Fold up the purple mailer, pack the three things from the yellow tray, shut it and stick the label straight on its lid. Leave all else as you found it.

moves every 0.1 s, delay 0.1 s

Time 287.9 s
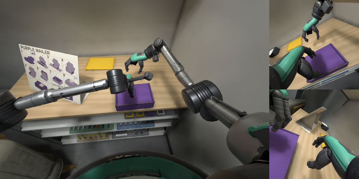C552 R498609377478598496403479513062t515508624i524585625m506585626r490540566l479539559e557574300 L496603331520598504510502401057t515489624i524417626m507417625r490460566l478461560e407564280 E493550

hold
R500500500
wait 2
Rt500499500i500501500
Rt500495501i498506501m500488496
Rt500488501i495513501m499469481
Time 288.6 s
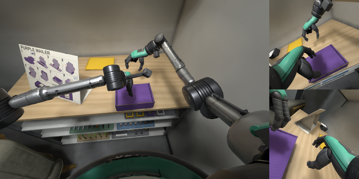C552 R498607377478598496403479513062t515508624i524585625m506585626r490540566l479539559e557572301 L496601331520598503509501400057t515489624i524417626m507417625r490460566l478461560e406562280 E493550

Rt500483499i494517499m500463462
Rt500485498i493513498m501472459
Ri496507498
hold
Rm500499494
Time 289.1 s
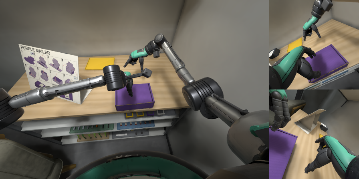C552 R498607377478598496403479513071t515489623i516605624m506544581r490540566l479539559e557572301 L496602331520598503509501400057t515489624i524417626m507417625r490460566l478461560e406563280 E493550

Rm500500495
R501495502496505500500t500510501i499495501m500501496 L496494501501503501500t500494500i500505499m500505500
R502485505489514500500t500516502i499489502 L490486503503509501500t500489500i500511499m500511500
R503478508482521501500t500515501i500488501 L485480504504513501500t500488500i500512500m500512500
R505477509479525502500t500512500i500487500 L483478504504514502500t500489500i500512500m500512500
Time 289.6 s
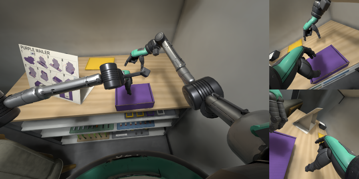C552 R499604378478597490405480524060t515497624i515600625m506544574r490540566l479539559e557571301 L494599331519598504503503400048t515484624i524422625m507422625r490460566l478461560e403561279 E493550

R506478509476529503500t500511500i500489500 L484477504504514502500t500490500i500511500m500511500
R508478510474532505500t500513500i500488500 L485478504503513502500t500491500i500505500m500505500
R510479509473534506500t500513500i500488500 L485478504503513501500t500497500i500505500m500504500
R511481509471536507500t500510500i500489500 L484478504504514501500i500500501m500501500
R512482509470537509500t500509500i500488500 L483478504504514502500t500495498i500504499m500504499r500500499l501500499
